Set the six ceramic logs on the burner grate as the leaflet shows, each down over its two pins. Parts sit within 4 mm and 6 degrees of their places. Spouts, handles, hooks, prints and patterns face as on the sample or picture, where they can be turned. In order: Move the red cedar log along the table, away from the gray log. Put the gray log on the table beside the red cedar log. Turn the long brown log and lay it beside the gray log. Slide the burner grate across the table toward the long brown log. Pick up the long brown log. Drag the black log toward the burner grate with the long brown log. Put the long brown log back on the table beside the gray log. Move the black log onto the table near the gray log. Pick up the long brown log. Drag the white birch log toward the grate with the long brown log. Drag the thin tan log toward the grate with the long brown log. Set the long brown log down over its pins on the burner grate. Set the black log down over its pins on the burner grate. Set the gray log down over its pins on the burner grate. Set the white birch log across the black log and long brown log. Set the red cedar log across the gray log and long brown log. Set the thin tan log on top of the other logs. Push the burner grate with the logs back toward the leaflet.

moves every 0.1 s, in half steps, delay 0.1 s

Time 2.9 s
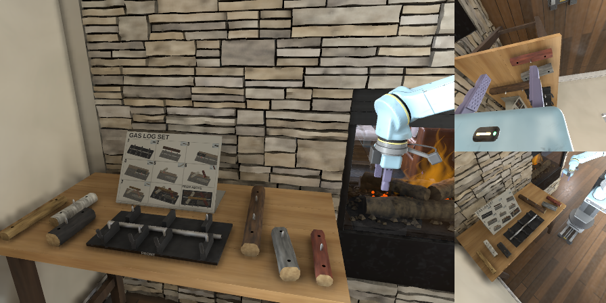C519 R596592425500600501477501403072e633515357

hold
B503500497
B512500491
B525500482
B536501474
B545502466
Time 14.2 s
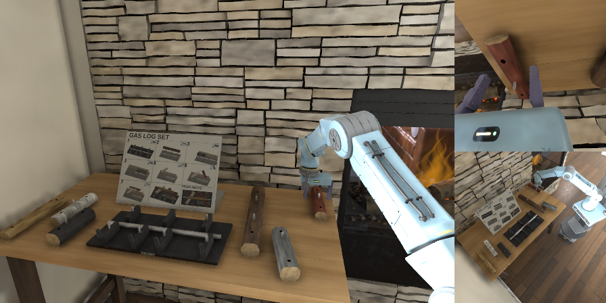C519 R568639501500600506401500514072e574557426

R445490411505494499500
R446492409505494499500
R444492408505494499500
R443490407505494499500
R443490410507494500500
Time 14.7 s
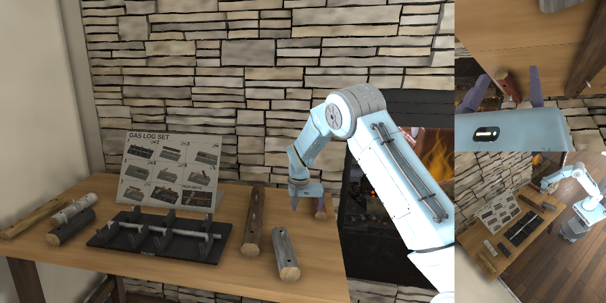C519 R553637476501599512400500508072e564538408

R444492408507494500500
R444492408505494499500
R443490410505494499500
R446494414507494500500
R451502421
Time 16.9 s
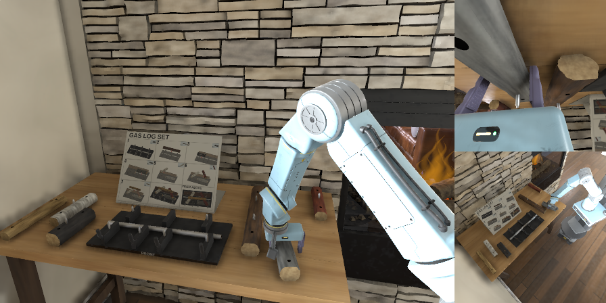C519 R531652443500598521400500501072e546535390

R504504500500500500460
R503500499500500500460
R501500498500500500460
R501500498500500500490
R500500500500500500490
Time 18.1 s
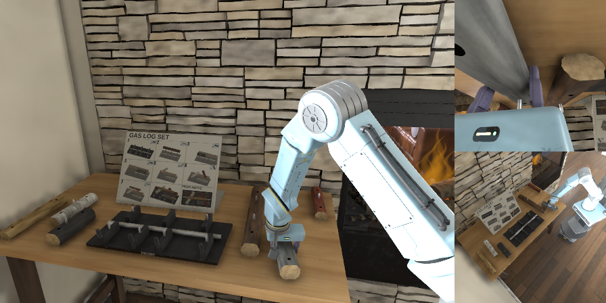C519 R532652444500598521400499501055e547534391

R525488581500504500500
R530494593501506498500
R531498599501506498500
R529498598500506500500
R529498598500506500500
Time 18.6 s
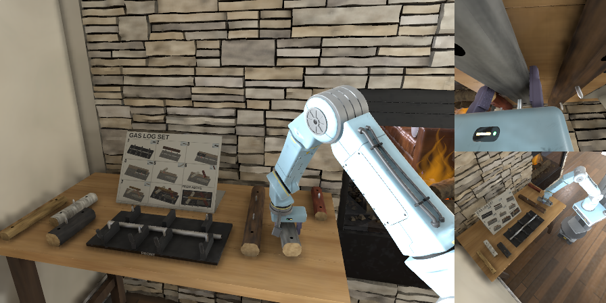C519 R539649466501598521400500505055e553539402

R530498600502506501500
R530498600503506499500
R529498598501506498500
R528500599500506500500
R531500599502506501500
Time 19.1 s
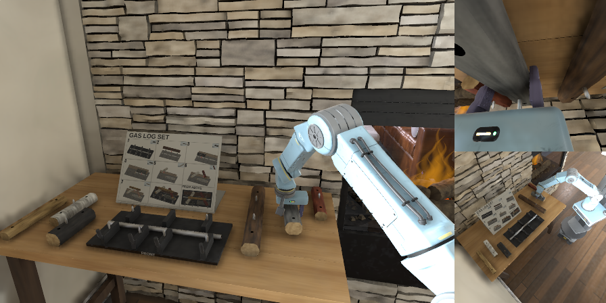C519 R547649493502598521401500511055e558552417

R530498593
R527498589501504498500
R524502578500504500500
R519504568502504501500
R512510544
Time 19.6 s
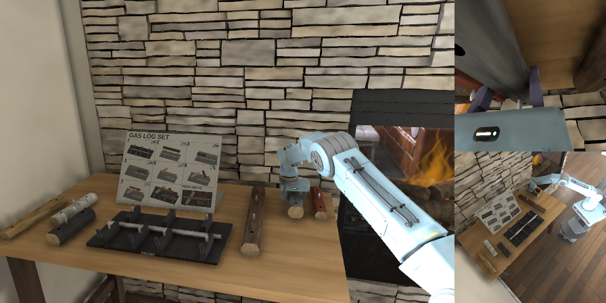C519 R555650518503598520401500515055e565573431

R503518518
R501516505
R501510503
R500502500
R498502499
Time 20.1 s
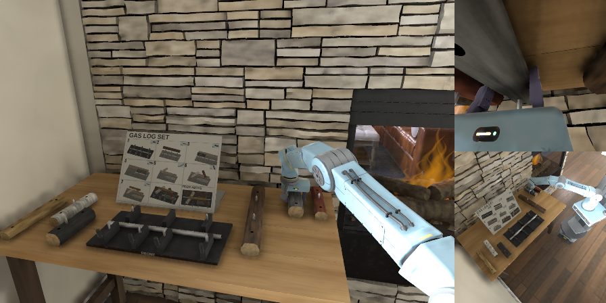C519 R557654524503598521401499516055e568583435

hold
R500504500500500500514
hold
R497502501
R495500501
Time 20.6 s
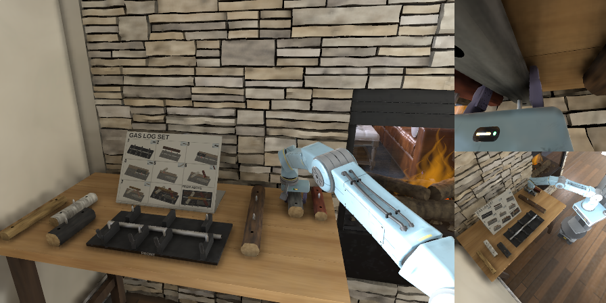C519 R556654524503598521401500516064e568584436

R493500500
R495500501
R497498501
hold
hold
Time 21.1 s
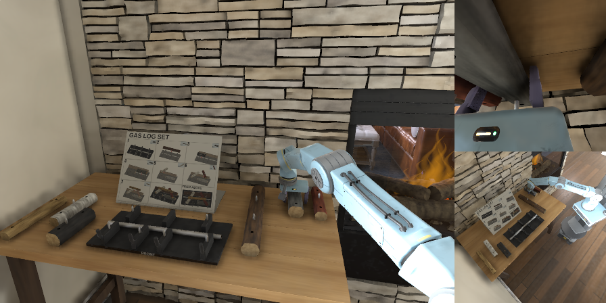C519 R555654524503598521401500516069e567585436

R500488500
R500474500
R500450500
R493432496497500501503
R466436478495500501500
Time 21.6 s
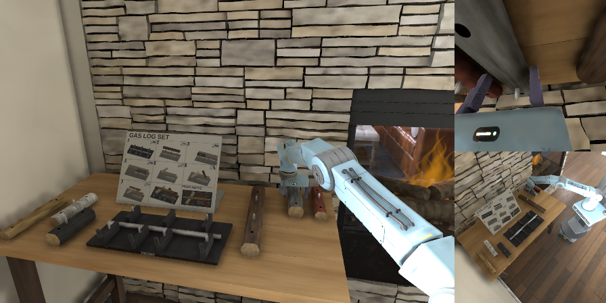C519 R555646524503598520401500516069e567582435

R440458461490500501500
R420474450488500500500
R415486447488500500500
R413488446490500501500
R414488444489500503500
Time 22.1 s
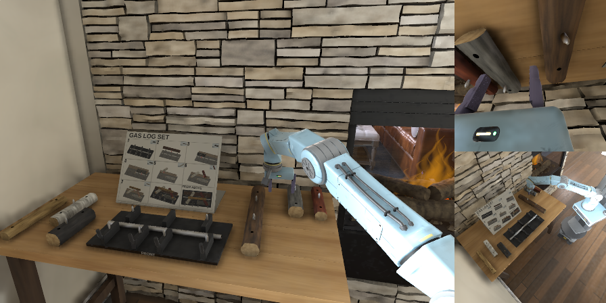C519 R536637512502599512401500516072e559575430

R414490444487500502500
R413492446487498502500
R424498452490498501500
R438506460493500500500
R463518476
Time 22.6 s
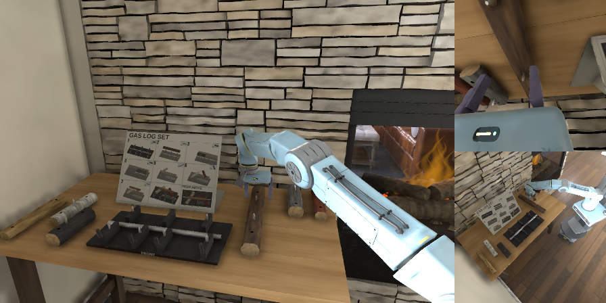C519 R514635498500600502401500516072e548574423

R484524491497500501500
R498514499
hold
hold
hold
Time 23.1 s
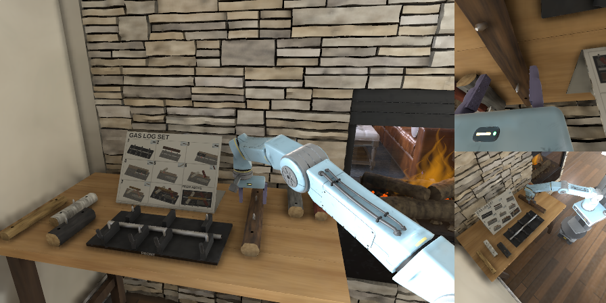C519 R510638495500600500401500516072e545576423

hold
R504510500
R508522498
R513538498
R513546498
R510552499
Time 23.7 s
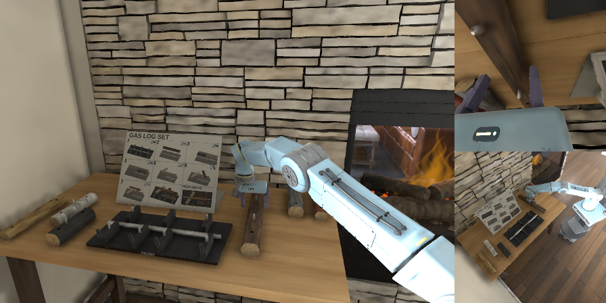C519 R512644495500600500401500516072e545576423

R508546498
R505538499
R503528499502500501460
R505514499502500501460
R507504500500500500460
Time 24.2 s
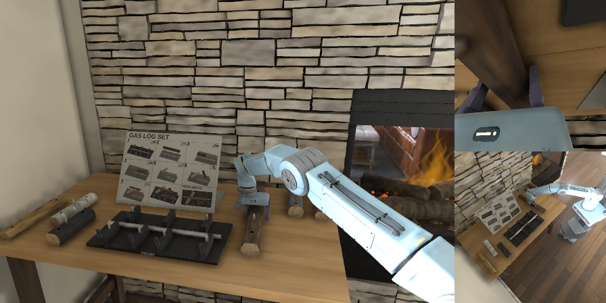C519 R514655495500600501401500516063e545579424

R504500500500500500460
R502500501500500500490
R500500500500500500490
R500500500500500500490
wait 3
R500488500
R503472499
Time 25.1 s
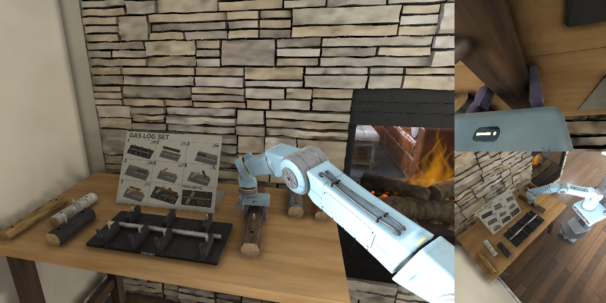C519 R514655495499600501401499516055e545578424

R506444497500506500500
R511430493501514498500
R517434487501524498500
R523454483499532497500
R527470481498534499500
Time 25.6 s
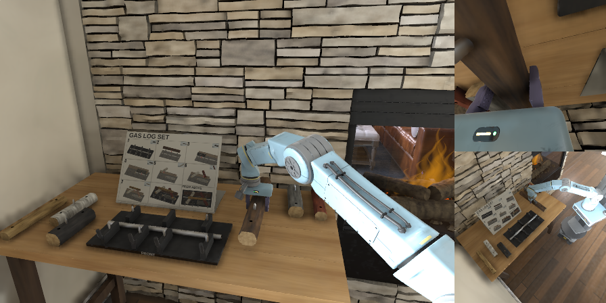C519 R517643493499600501404499527055e546568420

R528478479498534499500
R532482477498536499500
R534488478499534497500
R534490480499534497500
R536488481500536500500
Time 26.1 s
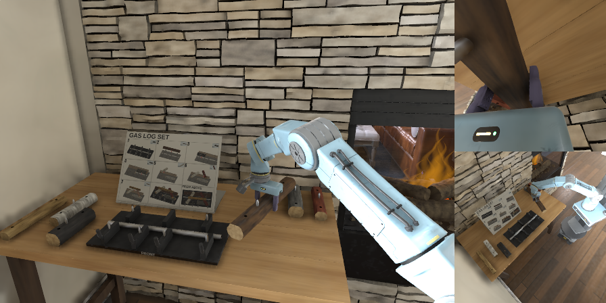C519 R525638488500600501419499558055e547558414

R537488487500534500500
R540488491498534499500
R539488497498534499500
R538488501498536499500
R538488506498534499500
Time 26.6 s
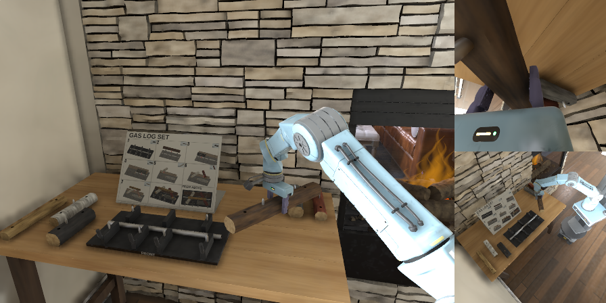C519 R535636485499600501443499582055e549552411

R538490510498534499500
R536490514498534499500
R535492515498534499500
R536496518498534499500
R535500520498536499500
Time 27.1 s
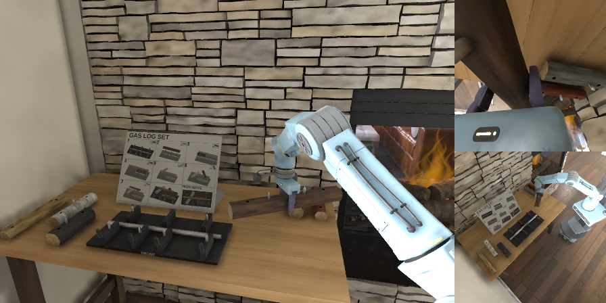C519 R546634488500600501475499597055e551552413

R531510518498534499500
R527518513498534499500
R520524509500534500500
R513530505500530500500
R507534504500522500500
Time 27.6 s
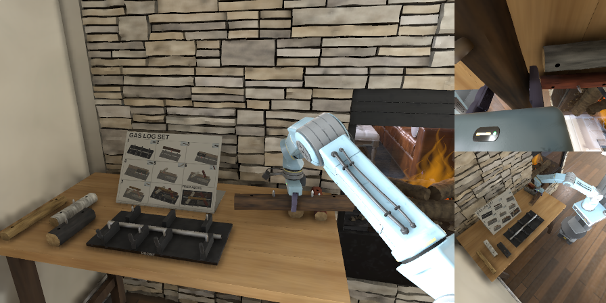C519 R553639492500600500509500600055e551557417

R503536502498516499500
R501538498
R501536498
R501530498499500502500
R501524498
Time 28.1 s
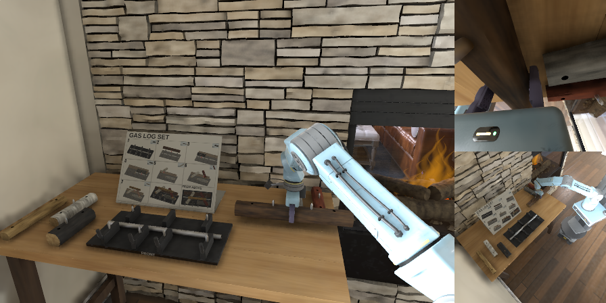C519 R554650493500600500522500598055e549564420

R499516497
R498506499
R500500500
R501500498
hold
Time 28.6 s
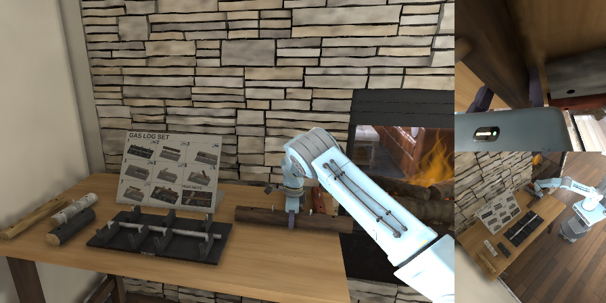C519 R554655493500600500522500597055e549566421

R501500498500502500513
R500500500
R501500503
R501500505
R501500505
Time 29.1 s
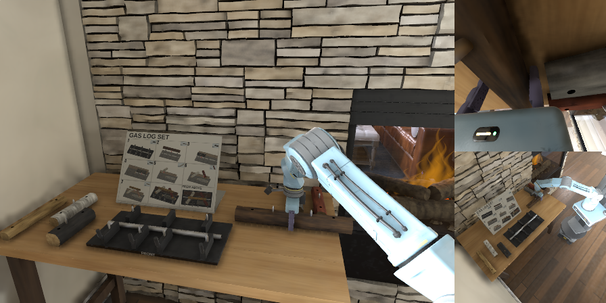C519 R554655493500600500523500597068e549566421

hold
hold
R502500501
hold
hold
hold
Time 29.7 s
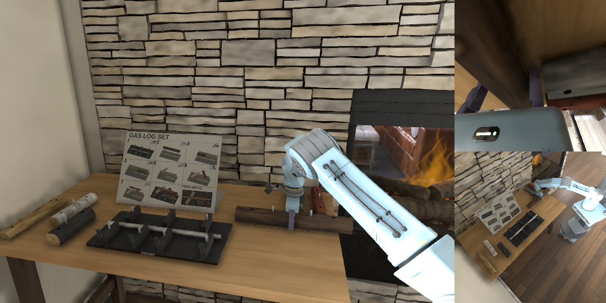C519 R555655494500600500523500597068e550567422

R500488500
R500470500
R498442499500498500500
R492422498500494500463
R475426488500484500500
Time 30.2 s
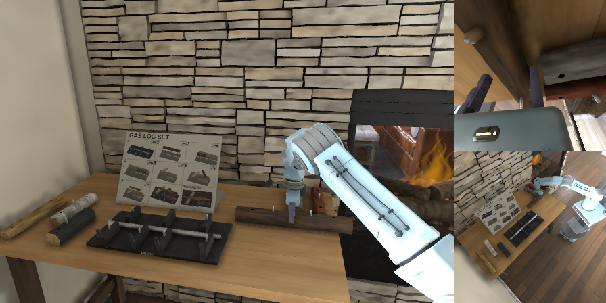C519 R555646494500600500522500598068e550563420

R455442479500470500500
R442470472500464500500
R439490470500464500500
R437500469500464500500
R436502470500462500500
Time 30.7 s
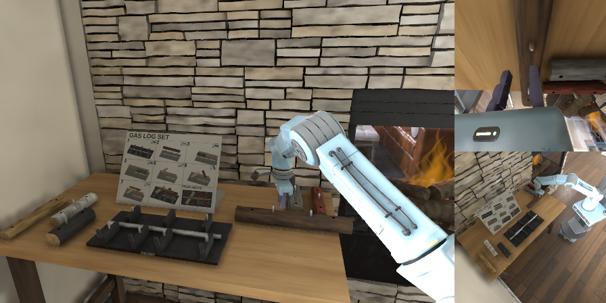C519 R541635487500600500493500600031e548555412

R439502470500462500500
R437502469500462500500
R437502469500462500500
R438504471500462500500
R439502470500462500500
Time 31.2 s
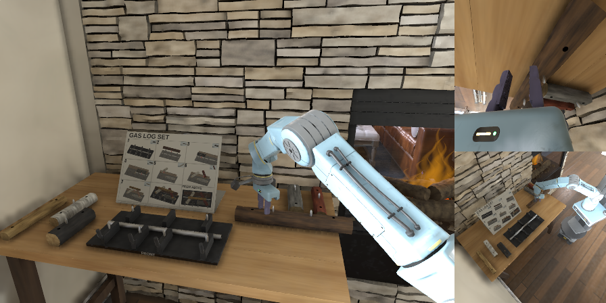C519 R524636479500600500457500591031e542553406

R437502469500464500500
R439502470500464500500
R439502470500462500500
R439502470500462500500
R439502470500464500500
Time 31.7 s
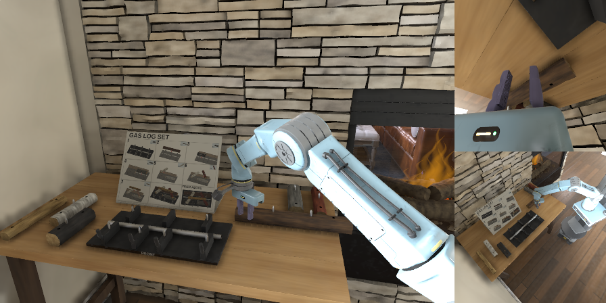C519 R507637470500600501428499569031e537553402

R437504469500464500500
R438502471500464500500
R439504470500462500500
R439504470500462500500
R439512470500468500500
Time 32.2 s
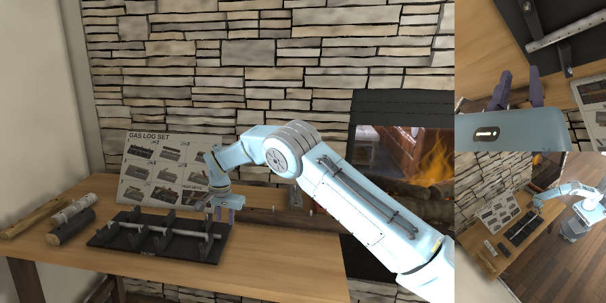C519 R489637462500600501408500539031e531556399

R444524473500474500500
R464530482500482500500
R487528495
R498518499
R500506500499500502500
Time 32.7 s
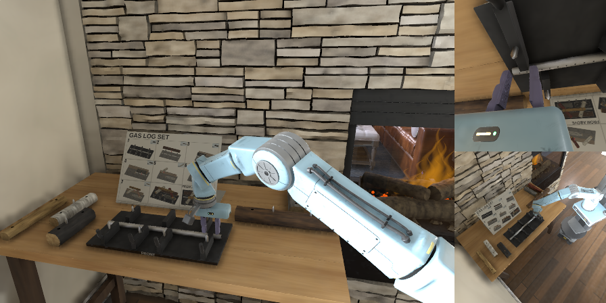C519 R479644457500600501403500523031e526562397

hold
hold
hold
R500508500
R500518500
R500532500
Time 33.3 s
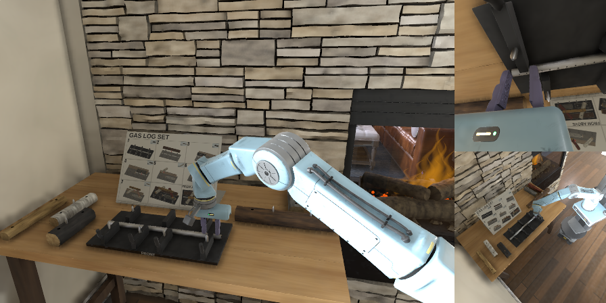C519 R479645457500600500403499523031e526562398

R500538500
R500532500
R500522500500500500468
R505512499
R508502498
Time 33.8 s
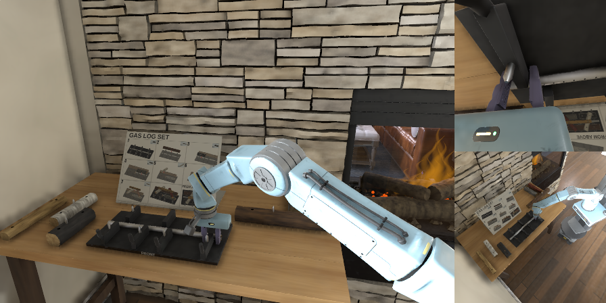C519 R480653457500600500403500523031e525566399

hold
hold
hold
hold
hold
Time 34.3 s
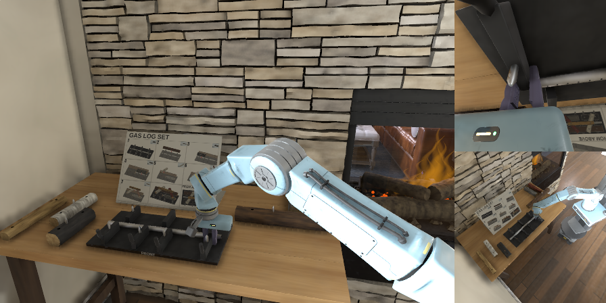C519 R481653457500600500403500523016e525566399

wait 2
R503494499
R505492499
R512488495
R519486495
R527484493
R533484491
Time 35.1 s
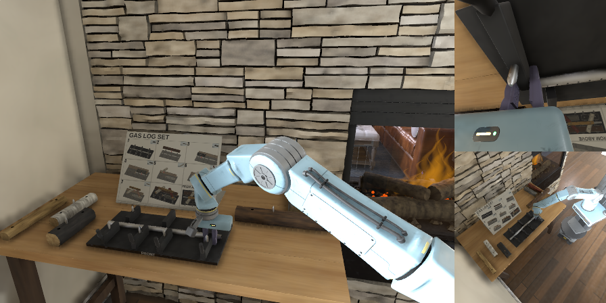C519 R481653457500600500403500523016e525564399

R539484492
R543484493
R545484494
R547484495500500500500
R549484496
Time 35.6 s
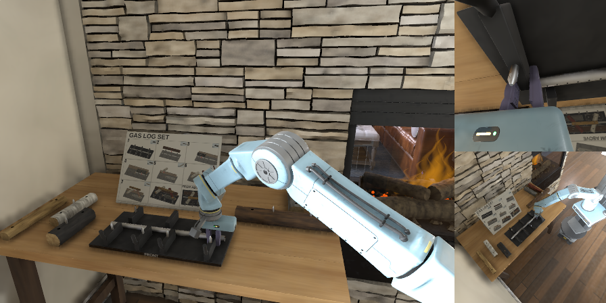C519 R484653455499600500403499523016e527561398

R550484497
R550484497
R552484498
R552484498
R549482498
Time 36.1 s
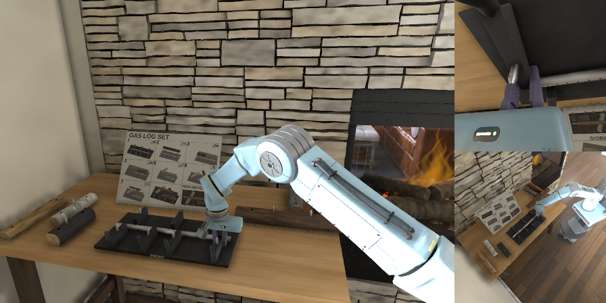C519 R489653454500600500403500522016e529557397

R551482499500504500500
R552484498
R552484498
R554482499
R554482499
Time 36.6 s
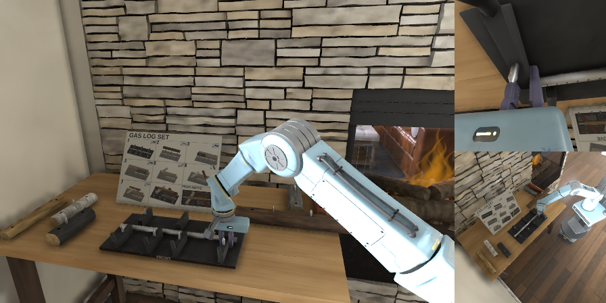C519 R494653452499600499402499522016e531554397

R551482499
R551482499
R551482499503506499500
R554482499
R554482499
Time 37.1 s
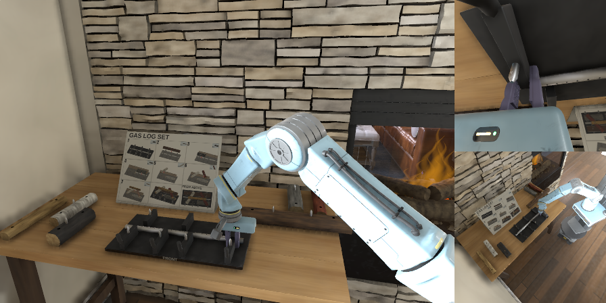C519 R499652451499600499402500521016e534551397

R553482500
R553482500
R553482500
R554482499503508499500
R554482499
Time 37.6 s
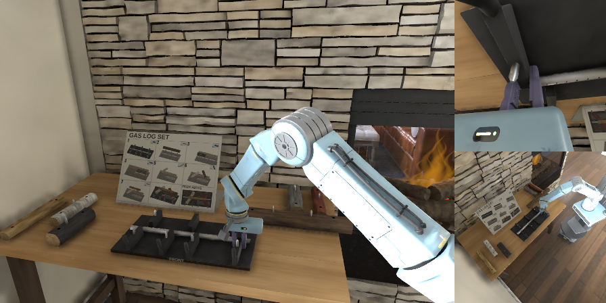C519 R504652450499600500402499521016e536548397

R554482499
R551482499
R554482499
R554482499
R554482499
